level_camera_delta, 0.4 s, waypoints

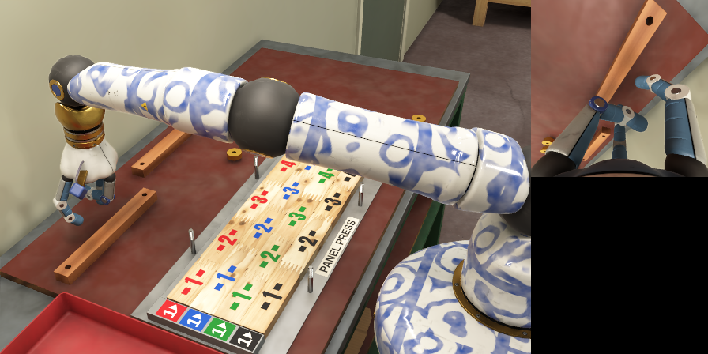R -309 642 816, -7 100 4, -89 -8 45, 49, tips 0 28 102, 30 17 147, -30 18 147. Base. Camera 722, -2 58 81, 100 3 0

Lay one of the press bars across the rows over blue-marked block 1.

R499502499500500500477t500457538i497498500m503498500
